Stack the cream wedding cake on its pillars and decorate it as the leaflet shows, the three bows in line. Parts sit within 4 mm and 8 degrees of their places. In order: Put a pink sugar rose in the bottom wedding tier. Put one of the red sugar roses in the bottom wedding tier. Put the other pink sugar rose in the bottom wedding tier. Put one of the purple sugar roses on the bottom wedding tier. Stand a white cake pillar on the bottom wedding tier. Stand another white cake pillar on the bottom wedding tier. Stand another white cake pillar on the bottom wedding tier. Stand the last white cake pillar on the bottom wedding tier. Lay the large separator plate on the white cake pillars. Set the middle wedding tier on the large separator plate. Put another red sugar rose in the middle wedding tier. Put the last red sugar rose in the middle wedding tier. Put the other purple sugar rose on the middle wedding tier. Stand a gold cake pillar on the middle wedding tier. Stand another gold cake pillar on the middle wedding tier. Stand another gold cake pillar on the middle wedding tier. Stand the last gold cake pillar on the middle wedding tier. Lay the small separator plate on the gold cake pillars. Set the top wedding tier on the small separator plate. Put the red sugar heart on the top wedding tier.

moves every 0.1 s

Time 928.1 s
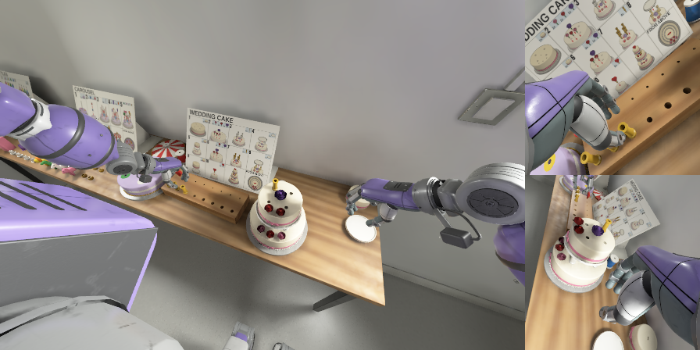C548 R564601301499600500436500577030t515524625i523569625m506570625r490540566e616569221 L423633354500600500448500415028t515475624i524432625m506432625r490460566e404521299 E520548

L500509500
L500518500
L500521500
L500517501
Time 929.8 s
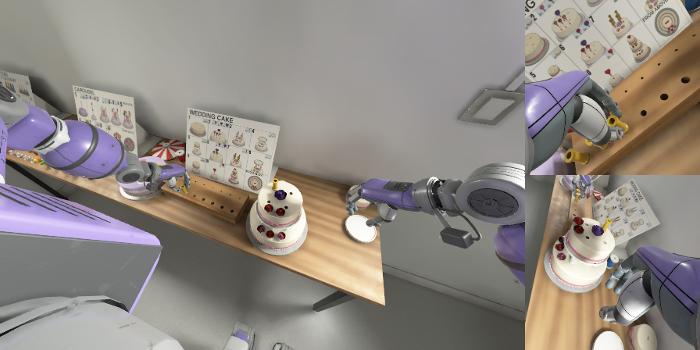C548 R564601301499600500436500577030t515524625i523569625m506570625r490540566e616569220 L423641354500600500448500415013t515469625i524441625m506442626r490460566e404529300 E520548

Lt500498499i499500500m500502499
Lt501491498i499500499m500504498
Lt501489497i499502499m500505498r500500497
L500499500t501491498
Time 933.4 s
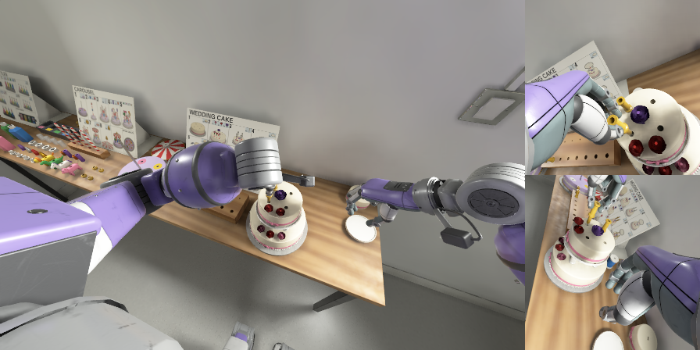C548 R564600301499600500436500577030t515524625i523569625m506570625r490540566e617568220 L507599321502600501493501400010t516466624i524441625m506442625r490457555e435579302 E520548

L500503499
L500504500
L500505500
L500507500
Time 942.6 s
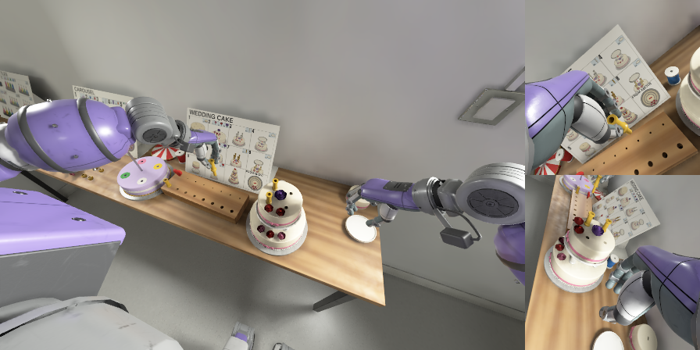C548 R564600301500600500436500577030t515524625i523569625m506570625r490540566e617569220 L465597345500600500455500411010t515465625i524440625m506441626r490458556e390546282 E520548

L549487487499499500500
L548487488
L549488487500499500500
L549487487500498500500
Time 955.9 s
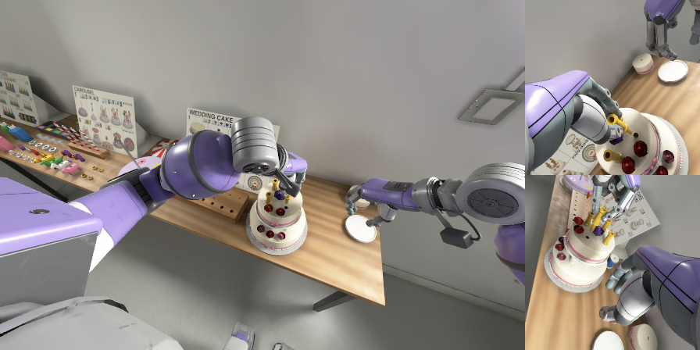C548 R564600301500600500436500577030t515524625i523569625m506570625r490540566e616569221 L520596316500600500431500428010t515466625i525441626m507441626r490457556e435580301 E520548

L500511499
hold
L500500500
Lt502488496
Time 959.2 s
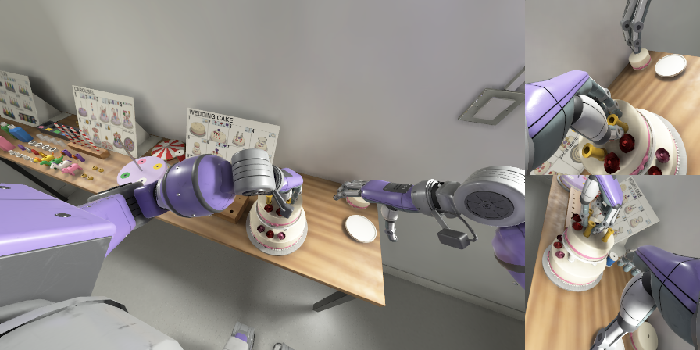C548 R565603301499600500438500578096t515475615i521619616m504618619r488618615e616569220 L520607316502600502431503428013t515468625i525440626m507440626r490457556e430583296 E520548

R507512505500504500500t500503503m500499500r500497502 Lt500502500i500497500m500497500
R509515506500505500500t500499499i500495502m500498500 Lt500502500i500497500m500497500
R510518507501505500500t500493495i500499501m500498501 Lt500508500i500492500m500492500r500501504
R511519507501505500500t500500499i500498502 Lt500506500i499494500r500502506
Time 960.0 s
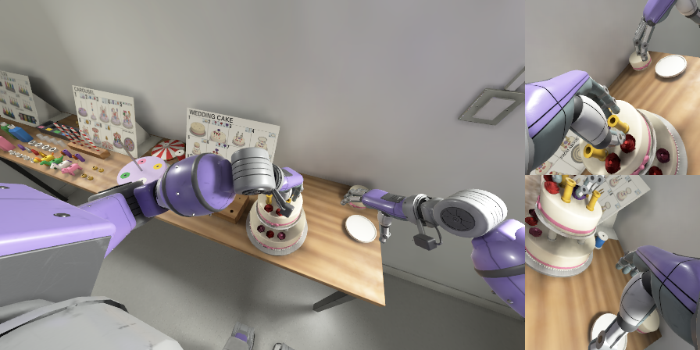C548 R575619307499600502451498587096t515479618i521615619m504615620r488616616e614574217 L520606316502600502431503428028t515475625i524432626m507431626r490460565e430583296 E520548

R512520508500506500500t500503501i500499500m500499500 L500480501500501500500
R512520507500506500500t500516505i500492502m500495501 L499481501500502499500
R511520507501506500500t500499500i500501500m500501500 L495486503499504498500
R511521507501507500500m500502500 L488491506497507496500
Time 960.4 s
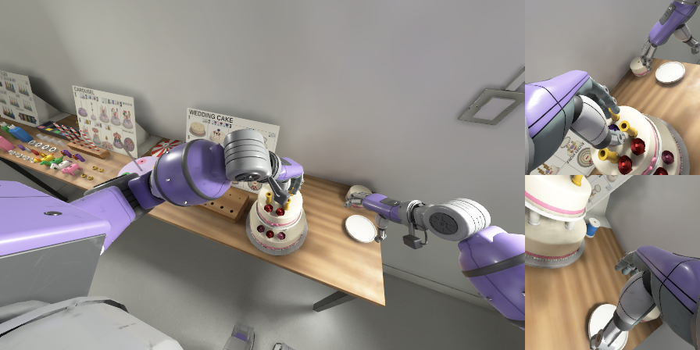C548 R580628311499600502460497592096t515484620i521613620m504614620r488616616e612577217 L518598317505600501427504431029t515475625i524432626m506431625r490459565e429580299 E520548

R511520507501506500500 L478498513496509495500
R512520508501506500500 L465504521496510494500
R511519507501506500500t500499499 L457508524496511493500
R511519507500506500500 L455510526496512492500
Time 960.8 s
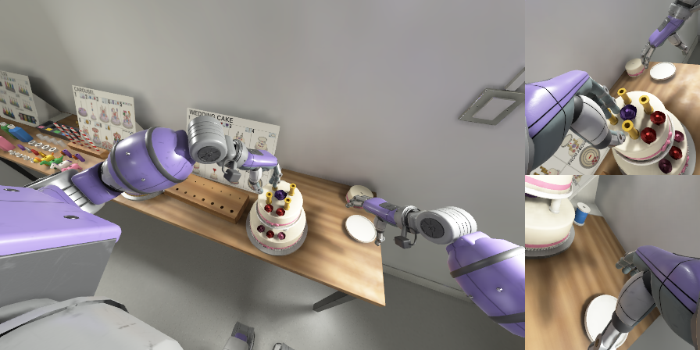C548 R585637314498600503468497595096t515479618i521615619m504615620r488616616e610580218 L503600325514599493418507444029t515475625i524432626m506431625r490459565e410571292 E520548

R512520507500506500500 L454510527495513492500
R512521508501506500500 L453511528495513492500
R511519507501506499500 L455511528496512492500
R510518507501506499500 L455512528496511493500
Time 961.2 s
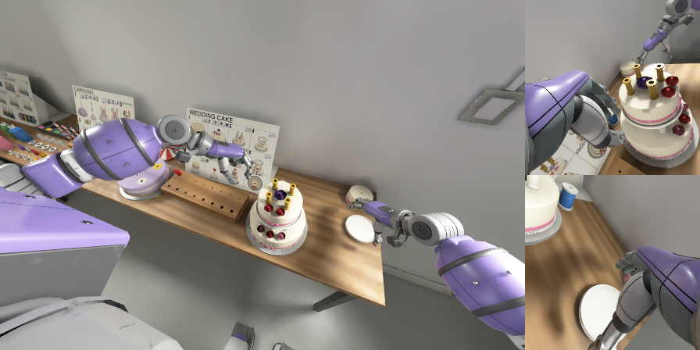C548 R590645317499600504477496597096t515479618i521615619m504615620r488616616e606584220 L483605337523596483410514459029t515475625i524432626m506431625r490459565e398561285 E520548

R509515506501505500500 L460513524496511494500
R507513504500504500500 L465514520496512493500
R505509503 L476513514497510494500
R504506503500502500500 L488509507498507496500
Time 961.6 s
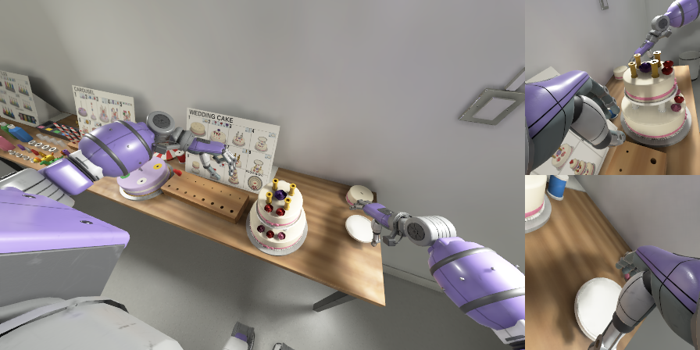C548 R593650319499600504482496598096t515479618i521615619m504615620r488616616e604586221 L470610345529592474407522472029t515475625i524432626m506431625r490459565e401566287 E520548

R503503501 L497505502498505498500
R501501500 L500502500
hold
hold
hold
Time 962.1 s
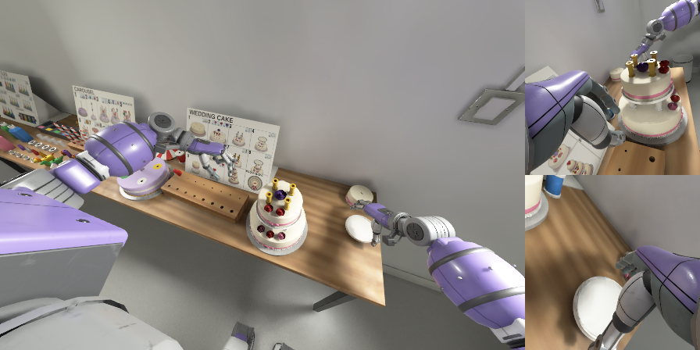C548 R593651319499600504483496598096t515479618i521615619m504615620r488616616e604586222 L470611345530591472406523475029t515475625i524432626m506431625r490459565e404567288 E520548

R500508500
R500515500501500499500
R500517499
R500515499
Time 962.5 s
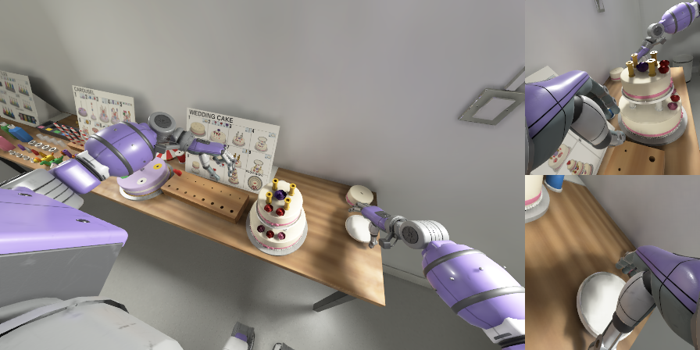C548 R593656319500600505483495598096t515479618i521615619m504615620r488616616e602588222 L470611345529591472406523475029t515475625i524432626m506431625r490459565e403567288 E520548

R500509500
hold
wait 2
Rt500505503i500493504m500495503r500496503
hold
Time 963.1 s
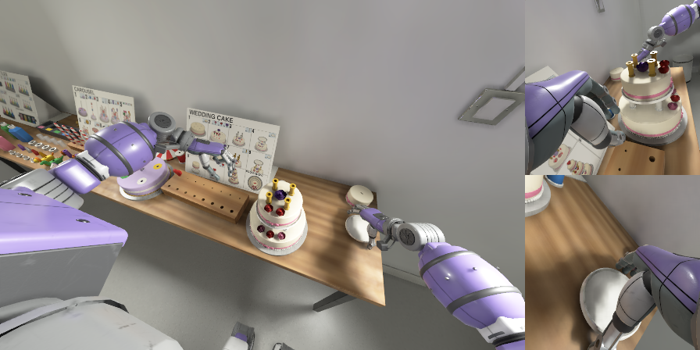C548 R593658319500600505483495598096t515479618i521614620m504614621r488615617e601589223 L470611345529591472406523475029t515475625i524432626m506431625r490459565e403567288 E520548

Rt500504502i500493504m500495503r500495503
Rt500503502i500493503m500495503r500494503
Rt500503502m500495502r500495503
Rt500503502i500495502m500494501r500495502
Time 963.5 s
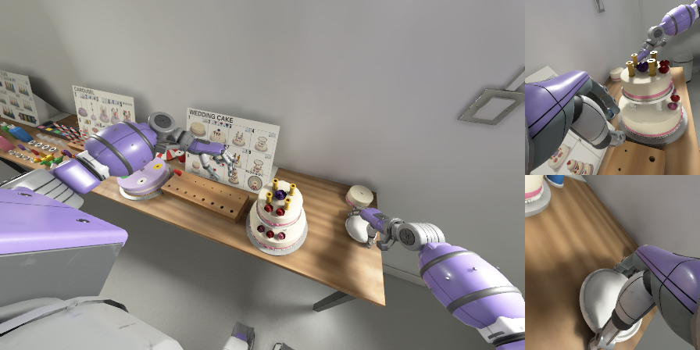C548 R593658319500600505483495598096t515484621i521606624m504607625r488608621e601589223 L470611345529591472406523475029t515475625i524432626m506431625r490459565e404567288 E520548

Rt501500500i500501500m500495501r500495501
Rm500494500r500495500
Rt500507502i500498500m500499500r500495500
Rt499513504i500496501
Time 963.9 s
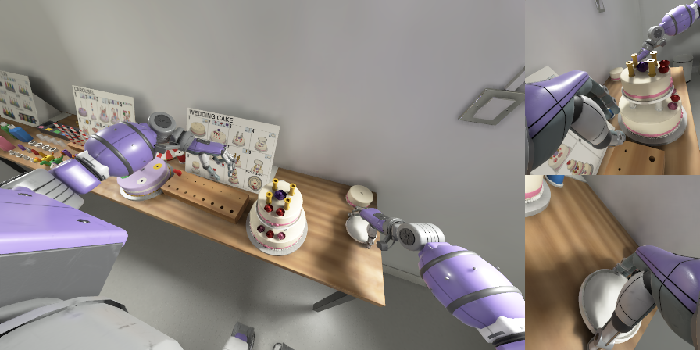C548 R593658319500600505483495598096t516483621i521605624m504603625r488602622e601589223 L470611345529591472406523475029t515475625i524432626m506431625r490459565e403567288 E520548

Rt499517505i500494502m500499501
Rm500497501
R500496500t500515504
R500487500r500498500
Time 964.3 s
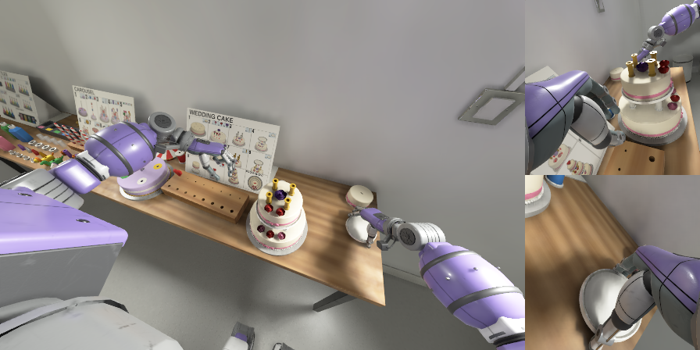C548 R593657319500600505483495598096t514486622i522605625m504604626r488601621e601588223 L470611345529591472406523475029t515475625i524432626m506431625r490459565e404567288 E520548

R498474501500500501500
R494461501
R487453501t500513503m500496500r500497501
R481453501500500501500
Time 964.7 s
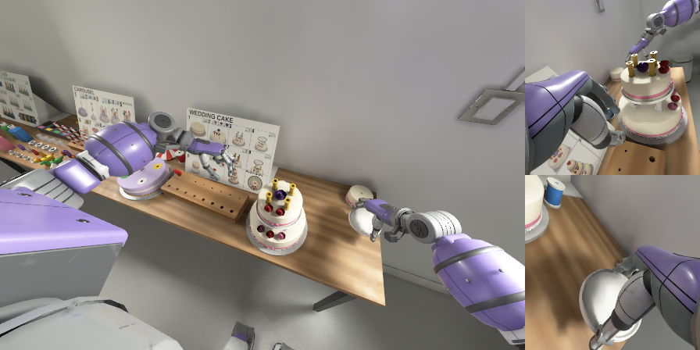C548 R590642319499600505483495598096t515486622i522605624m504604626r487601621e605585221 L470611345529591472406523475029t515475625i524432626m506431625r490459565e403567288 E520548

R475456502
R469458503500501501500
R464463503
R462466503499500501500e496500517
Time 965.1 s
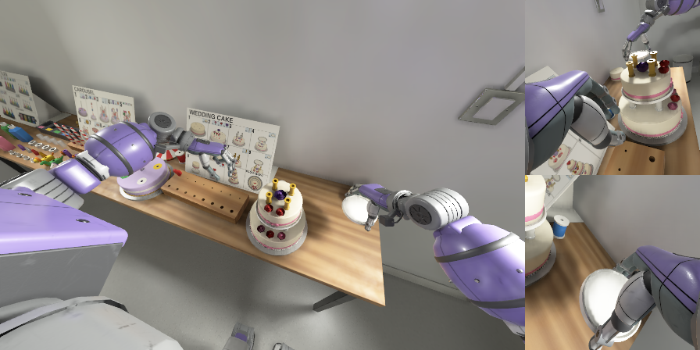C548 R577623320498600505485495599096t515486622i522605624m504604625r487601622e606584223 L470611345529591472406523475029t515475625i524432626m506431625r490459565e403567288 E520548

R460469503499500501500e493501521
R457471503500500501500e489504523
R455474504500500501500
R455477504
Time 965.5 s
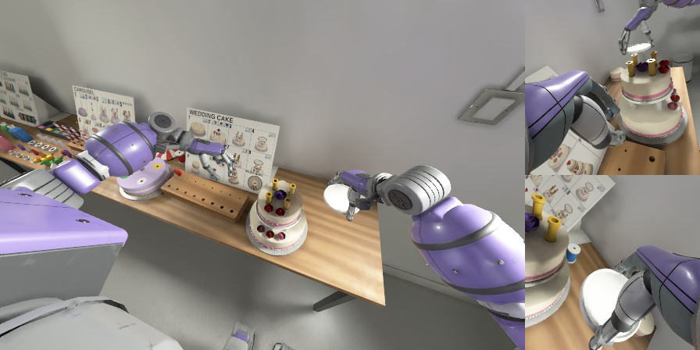C548 R558611321497600505485495599096t515486622i522605624m504604625r487601622e601585234 L470611345529591472406523475029t515475625i524432626m506431625r490459565e403567288 E520548

R454477504500500501500 L500500500
R453479503
R453481503t499513504i499493502r501498500
R451481503500500501500
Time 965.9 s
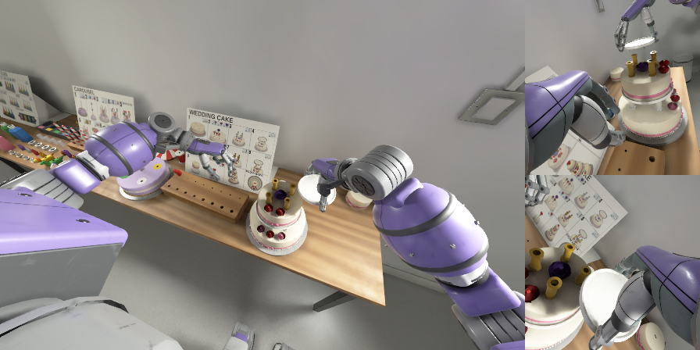C548 R537601323496600505485495599096t515485622i521605625m504604625r487601622e590587248 L470611345529591472406523475029t515475625i524432626m506431625r490459565e403567288 E520548

R453486504
R453490504
R462497502500500501500
R477505501
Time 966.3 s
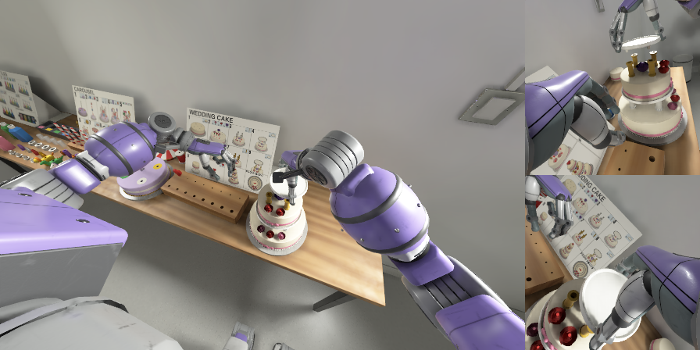C548 R518597324495600505486495599096t514485622i521605625m504604625r488601621e576587258 L470611345529591472406523475029t515475625i524432626m506431625r490459565e404567288 E520548

R490508500
R497505500
hold
hold
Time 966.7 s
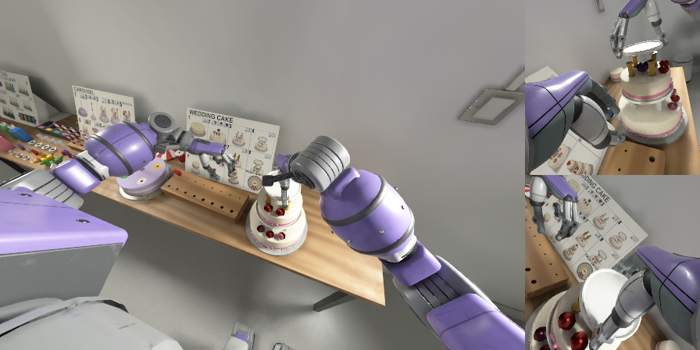C548 R515599324494600505486495599096t514485622i521605625m504604625r488601621e574588258 L470611345529591472406523475029t515475625i524432626m506431625r490459565e403567288 E520548

hold
R500502500499501498500
R499504501499502497500t499512504i499494502m501496501r500497501
R498504501499503496500
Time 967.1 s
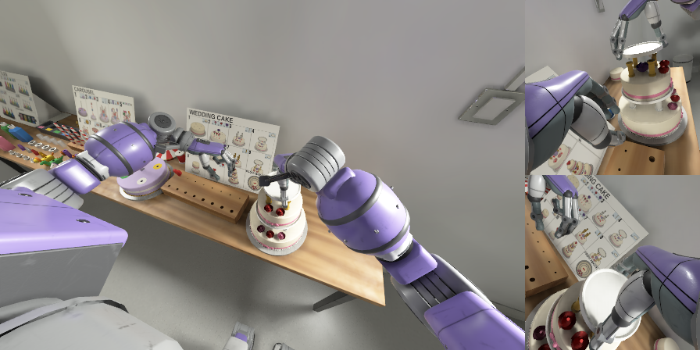C548 R515600325497600504487496599096t514485622i521605624m504605625r488601622e574588259 L470611345529591472406523475029t515475625i524432626m506431625r490459565e403567288 E520548

R499504501498503496500
R500504500
R500504500500500499500
R500504500
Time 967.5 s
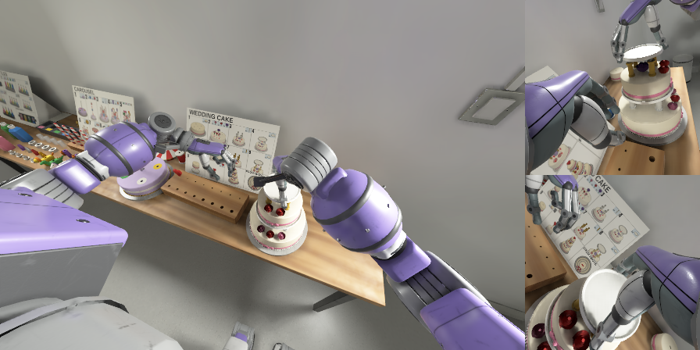C548 R515602325501600502489498599096t514485621i521605625m505604626r487601622e572588260 L470611345529591472406523475029t515475625i524432626m506431625r490459565e403567288 E520548

R500504500
R500504500
R500504500
R500504500
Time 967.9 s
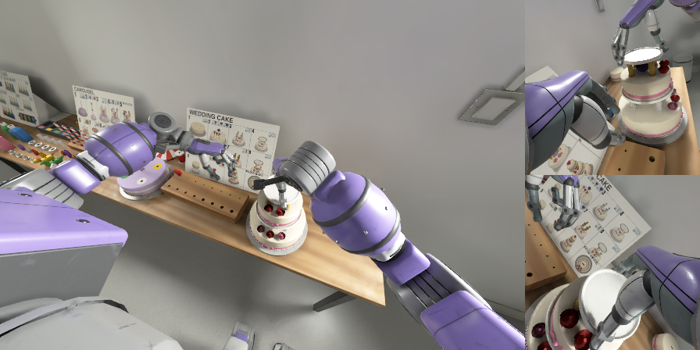C548 R515604325501600502489498599096t514485622i521605625m505604626r487601622e572589259 L470611345529591472406523475029t515475625i524432626m506431625r490459565e403567288 E520548

R500504500
hold
R500502500
hold
hold
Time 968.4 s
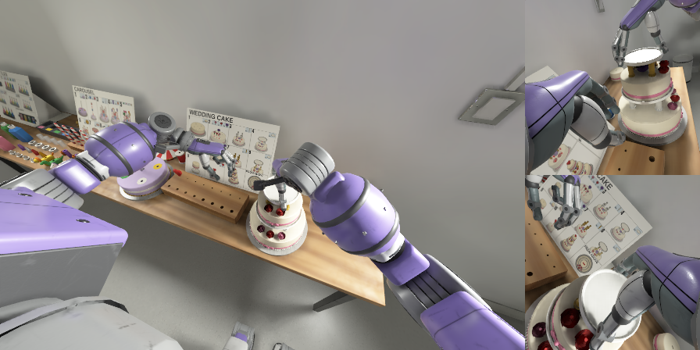C548 R515605325501600502489498599096t514485621i521605625m505604626r487601622e572589259 L470611345529591472406523475029t515475625i524432626m506431625r490459565e403567288 E520548

Rt500506503i500497501m500498500r500499500
Rt501500500i500501500m500500501r500500501
Rt500499500m500501500r500501500
R500501500t500499499i500502499m500502499r500502500
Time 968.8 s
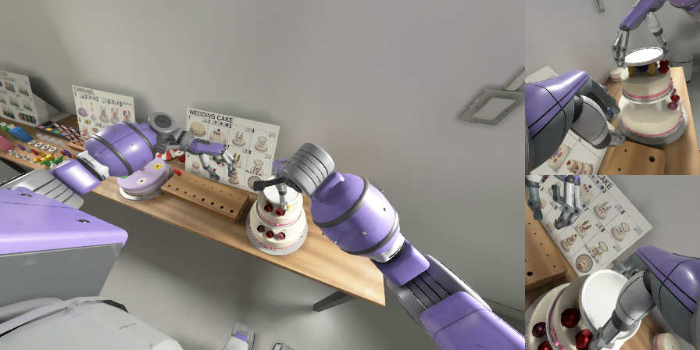C548 R515605325501600502489498599096t514483621i521605624m504605626r487601622e572589258 L470611345529591472406523475029t515475625i524432626m506431625r490459565e403567288 E520548

Rt500498499i500503499m500503498r500503500
Rt500498499i500504498m500504498r500503500
Rt501494496i500510494m500508496r500511495
Ri500509495
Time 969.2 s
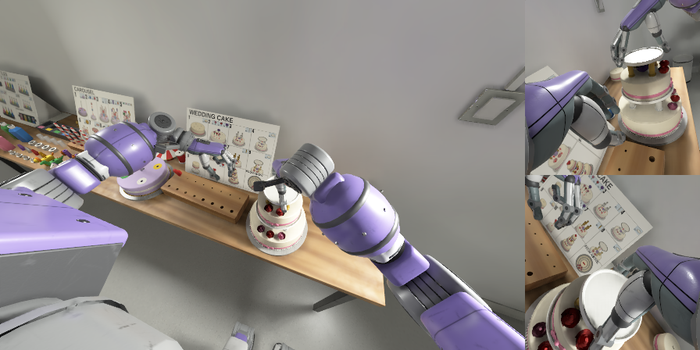C548 R515605325501600502489498599096t514477618i521609623m504611622r487610620e572589258 L470611345529591472406523475029t515475625i524432626m506431625r490459565e403567288 E520548

Rt501498499i500507496r500508496
Ri500504497
Ri500504497
Rt500501500i500504498
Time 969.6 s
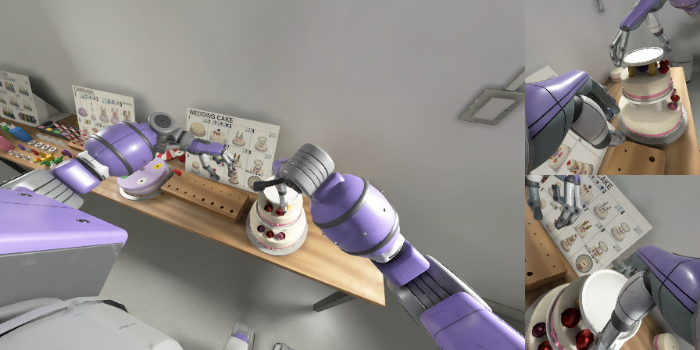C548 R515605325501600502489498599096t515478618i521611622m504614621r487614617e572589258 L470611345529591472406523475029t515475625i524432626m506431625r490459565e403567288 E520548

Rt500502500i500504497
Ri500503497
Ri500503498
hold
Ri501504497
hold
hold
Ri500504497
Ri500504497
Ri500504497
Ri500504497
Ri500504497
Ri500504497
Ri500504497
Ri500504497
Ri500504497
Ri501504497
Ri501504497
Ri500504497
Ri500504497
Ri500504497
Ri500503498
Ri500503498
Ri500504497
Ri501504497
Ri501504497
Ri500504497
Ri500504497
Ri500504497
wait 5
R500495500
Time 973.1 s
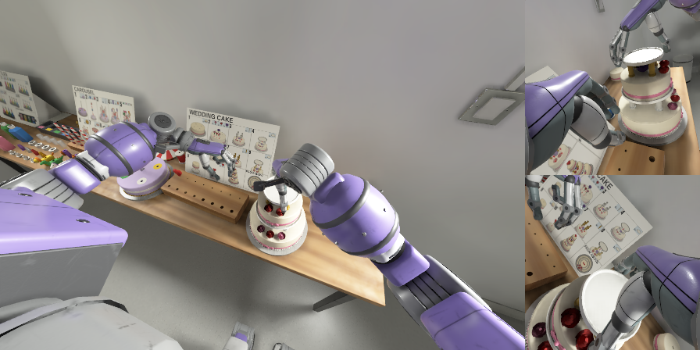C548 R515605325501600502489498599096t515480619i521611622m504614621r487614617e572589258 L470611345529591472406523475029t515475625i524432626m506431625r490459565e403567288 E520548

R500485500e504489509
R500473500e511477518
R501463500500499499500e517464524
R507459502501497498500e521457524
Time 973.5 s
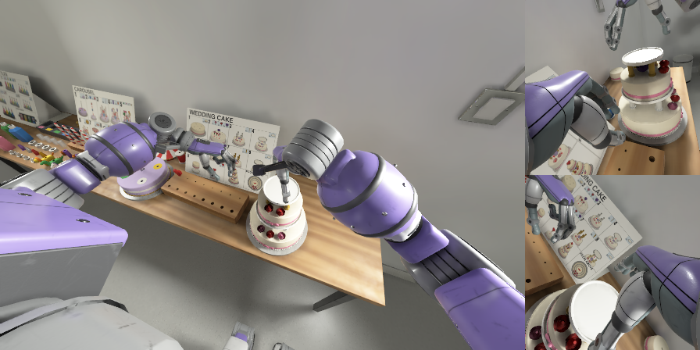C548 R515591325502600503488497599096t515480618i521611622m504614621r487615617e576580266 L470611345529591472406523475029t515475625i524432626m506431625r490459565e404567288 E520548

R514461504501496498500e520465515
R524474507501496498500e520479503
R534492510502496497500
R541510512502496497500
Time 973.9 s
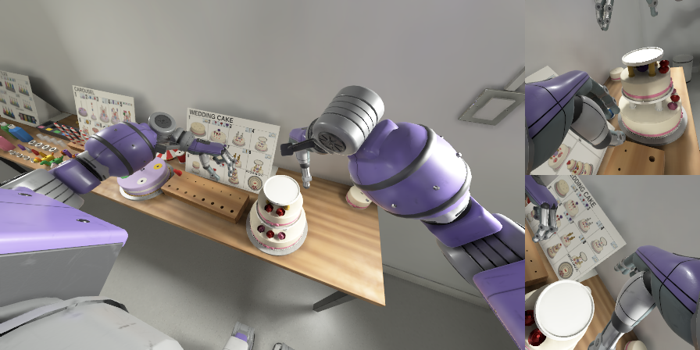C548 R528583329506600506482495598096t515480618i521611622m504614621r487615617e586569267 L470611345529591472406523475029t515475625i524432626m506431625r490459565e404567288 E520548

R543523513502497498500e524511474
R542530513502497498500e521514472
R541533513502497498500
R539533512502497498500
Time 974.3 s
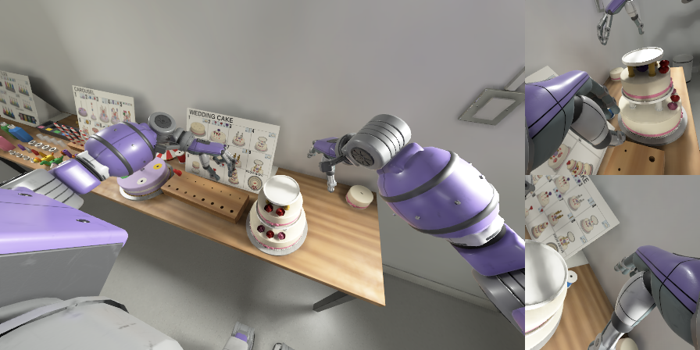C548 R546597335508599509477493597096t515480618i521611622m504614621r487615617e596573256 L470611345529591472406523475029t515475625i524432626m506431625r490459565e403567288 E520548

R539533511501498498500
R540534512501498498500
R539533512502497499500
R540533512502497498500
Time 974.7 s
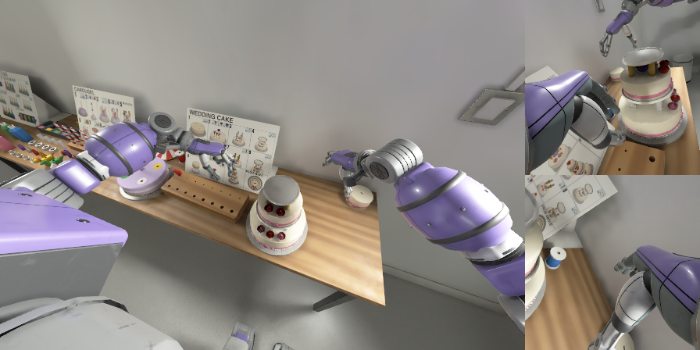C548 R564611340510599511472492596096t515480618i521611622m504614621r487615617e601575248 L470611345529591472406523475029t515475625i524432626m506431625r490459565e403567288 E520548

R540533512502498498500
R540534512502498498500
R540533512502497498500
R540533512502497498500
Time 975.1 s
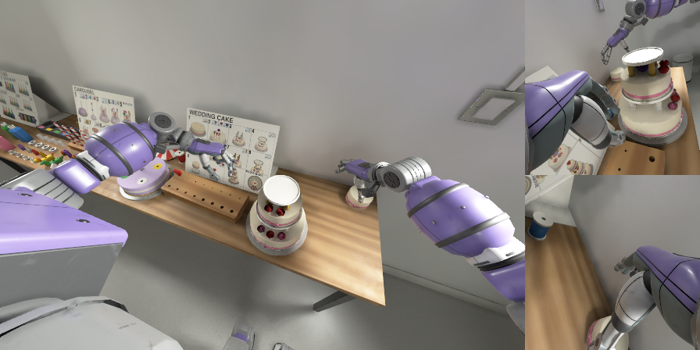C548 R581626346513598514468491594096t515480618i521611622m504614621r487615617e603576245 L470611345529591472406523475029t515475625i524432626m506431625r490459565e403567288 E520548

R540534512502497498500
R539533512502498498500
R538531512502498498500
R531525510501498498500
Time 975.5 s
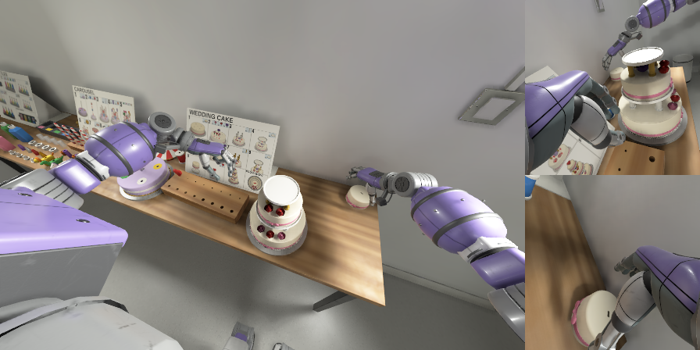C548 R599640351515598516464490593096t515480618i521611622m504614621r487615617e599576249 L470611345529591472406523475029t515475625i524432626m506431625r490459565e403567288 E520548

R521518507501498499500
R512511505501499499500
R505505502
hold
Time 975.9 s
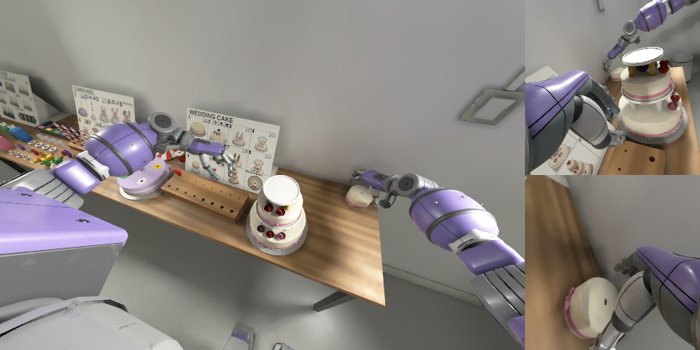C548 R603644352515597517463489592096t515480618i521611622m504614621r487615617e596577254 L470611345529591472406523475029t515475625i524432626m506431625r490459565e403567288 E520548

hold
hold
R500506500
R500512500
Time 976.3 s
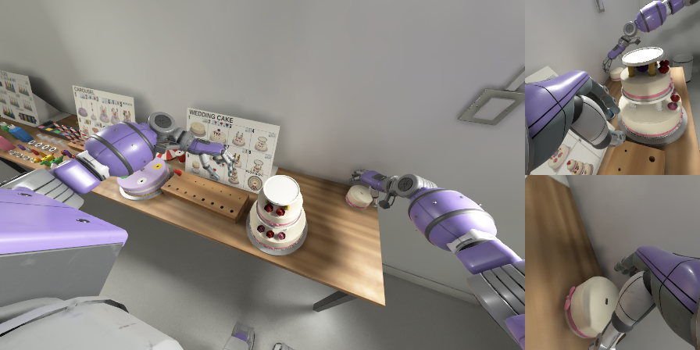C548 R603646352516597517463489592096t515480618i521611622m504614621r487615617e595577254 L470611345529591472406523475029t515475625i524432626m506431625r490459565e403567288 E520548

R499516500
R500517500
R500516500
R500512500
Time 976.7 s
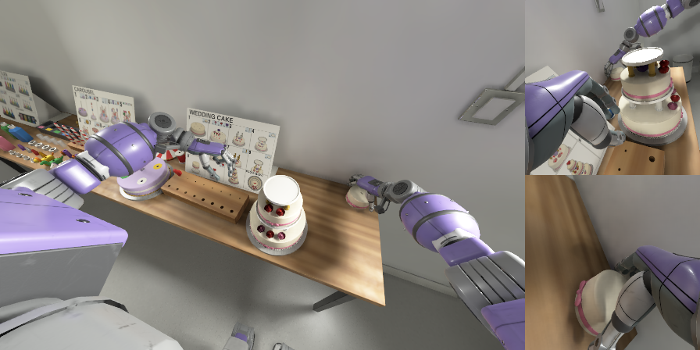C548 R603653352516597517463489592096t515480618i521611622m504614621r487615617e590579257 L470611345529591472406523475029t515475625i524432626m506431625r490459565e404567288 E520548

R500506500
hold
hold
Rt500503502i500496502m500497502r500497502
Rt500505503i500491503m500495503r500495503
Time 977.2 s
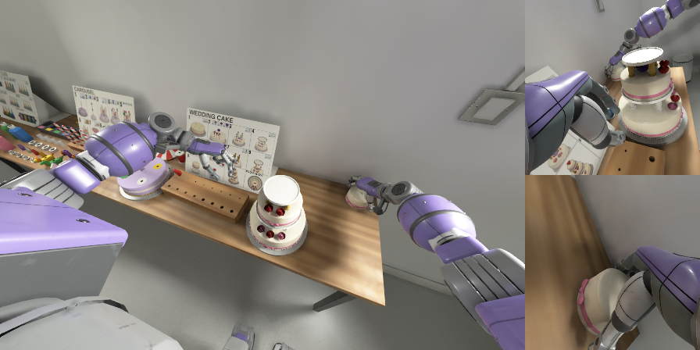C548 R603654352516597517463489592096t515481619i521608623m504613622r487613618e588579258 L470611345529591472406523475029t515475625i524432626m506431625r490459565e403567288 E520548

Rt500505503i500492503m500495503r500495503
Rt500505503i501500500m500494503r500495503
Rt500505502m500495502r500495502
Rm500495501r500494501
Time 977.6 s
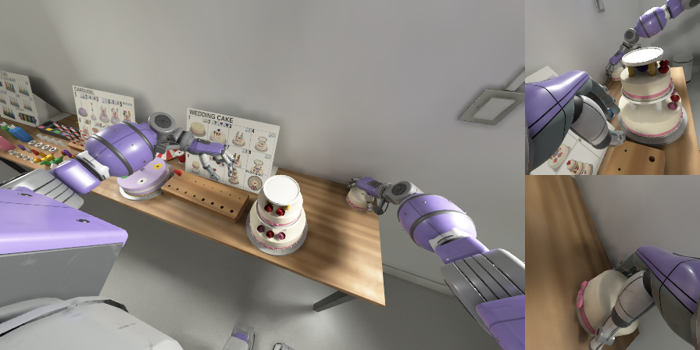C548 R603654352516597517463489592096t515485622i521604625m504605626r487606622e589579258 L470611345529591472406523475029t515475625i524432626m506431625r490459565e403567288 E520548

Rt500502501m500495500r500495500
Rr500495500
Rm500496500r500495500
Rm500495500r500495500
Rr500495500
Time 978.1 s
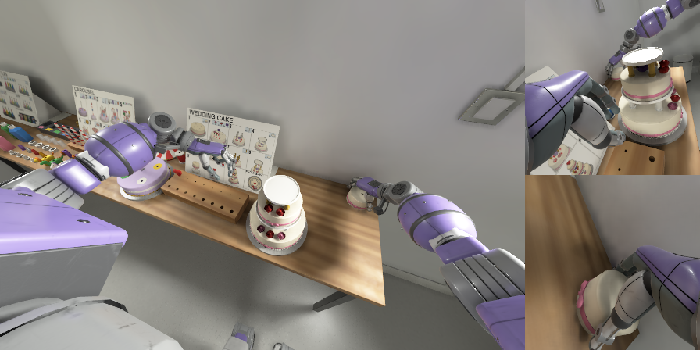C548 R603654352516597517463489592096t515486622i521604625m505598625r487598622e589579258 L470611345529591472406523475029t515475625i524432626m506431625r490459565e404567288 E520548

Rm499495500r500495500
Rm499495500r500495500
Rt500502501i500499500m499500500r500501500
Rt501510503i499495501m500499500r500502500
Rt501519505i499492502m501497500
R501499500t501524505i499491502m501494500
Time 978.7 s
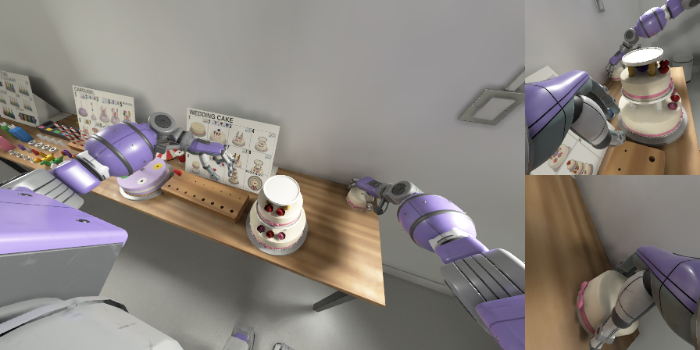C548 R603654352516597518463489592096t515488623i521602626m504596625r487595622e589579258 L470611345529591472406523475029t515475625i524432626m506431625r490459565e404567288 E520548

R501490500500499500500t500522504i500491502
R499479500500497500500t500519504i500490503m500494500
R495463499500494500500t499516503i500489503m500493500
R490453496500492500500e529485483
